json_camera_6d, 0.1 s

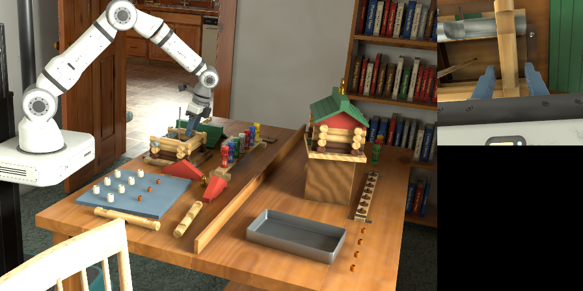R -104 -52 1934, -30 87 39, 36 -28 89, 44. Base. Camera 654, 6 -95 -32
{"arm": {"position": [-0.104, -0.052, 1.934], "rotation": [-0.883, -0.407, 0.234, 0.363, -0.276, 0.890], "gripper": 0.044}, "base": [0.000, 0.000, 0.000]}

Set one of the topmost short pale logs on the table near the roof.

{"arm": {"position": [-0.104, -0.053, 1.934], "rotation": [-0.883, -0.406, 0.235, 0.363, -0.275, 0.890], "gripper": 0.004}, "base": [0.000, 0.000, 0.000]}
